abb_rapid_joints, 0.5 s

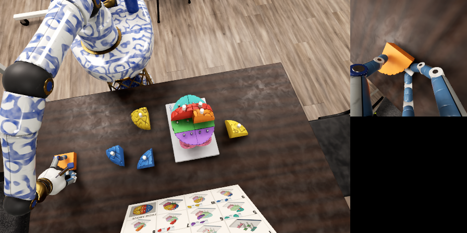R joints 22 77 -13 55 3 72 -23, 489 -271 765, -42 4 -91, 90 -10 -42, 41, tips 0 -58 147, 12 6 146, -12 6 146. Torso joints 573. Base. Camera 709 138 1566, -38 8 -92, 27 96 -3
MoveAbsJ [21.9,76.7,-12.6,55.0,3.5,71.9,-23.2], vmax, fine, tool0;
g_MoveTo 40.6;
Set_thumb [0.0,-57.7,146.9];
Set_index [12.5,6.0,145.7];
Set_middle [-11.9,6.0,145.8];
Set_torso [572.8];
Set_base [0.0,0.0,0.0];

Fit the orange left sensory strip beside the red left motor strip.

MoveAbsJ [21.5,68.3,-13.1,65.5,2.8,69.8,-24.4], vmax, fine, tool0;
g_MoveTo 25.7;
Set_thumb [0.0,-57.9,146.9];
Set_index [5.7,4.6,143.0];
Set_middle [-4.4,5.2,142.6];
Set_base [0.0,-0.2,0.0];
